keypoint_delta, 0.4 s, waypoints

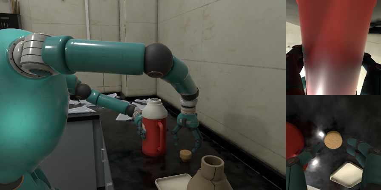R 182 400 776, -1 100 0, 82 1 -57, 64, tips 0 -41 146, 12 40 146, -12 39 146. L 55 374 867, 49 17 -85, 87 0 50, 103, tips 0 60 146, 12 -60 147, -12 -59 147. Base. Camera 471, 0 22 97, 100 0 0

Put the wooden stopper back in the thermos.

R500529503519500486483499512t500512500i500488500m500488500 L500500500488501494514500508t500464499i500533500m500528500 B500500500
